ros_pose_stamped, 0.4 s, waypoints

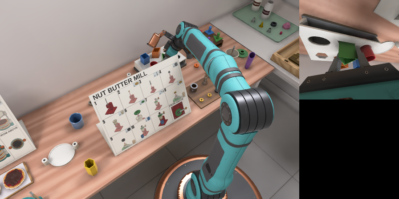R 598 -277 98, 40 15 -90, -37 93 -1, 44. Base. Camera -11 463 1006, 42 -43 -80, -72 -70 0
pose: {position: {x: 0.5985, y: -0.2768, z: 0.0984}, orientation: {x: -0.185, y: 0.958, z: 0.039, w: 0.217}}
gripper: {position: 0.0435}
base: {forward: 0.0000, left: 0.0000, turn_left: 0.000}

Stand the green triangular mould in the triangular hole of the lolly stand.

pose: {position: {x: 0.5985, y: -0.2769, z: 0.0874}, orientation: {x: -0.184, y: 0.958, z: 0.039, w: 0.217}}
gripper: {position: 0.0407}
base: {forward: 0.0000, left: -0.0001, turn_left: 0.000}
